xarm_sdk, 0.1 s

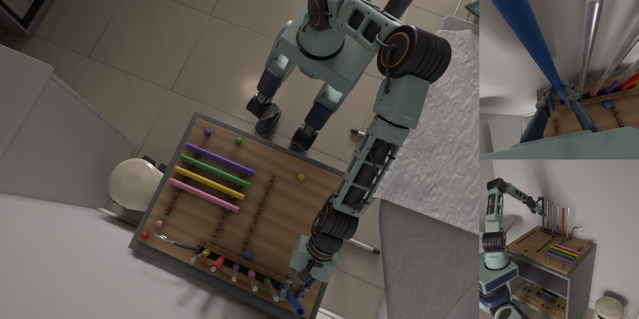R 696 353 191, 69 16 -70, 23 -97 0, 18. Base. Camera 647 159 1100, -17 -14 -97, -60 80 -1
arm.set_servo_cartesian([696.2, 352.6, 190.9, -179.9, -45.3, 13.1])
arm.set_gripper_position(111)
base.move(0.0, 0.0, 0.0)

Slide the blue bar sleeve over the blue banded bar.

arm.set_servo_cartesian([695.4, 352.0, 155.9, -179.8, -45.3, 13.1])
arm.set_gripper_position(83)
base.move(0.0, -0.2, 0.0)
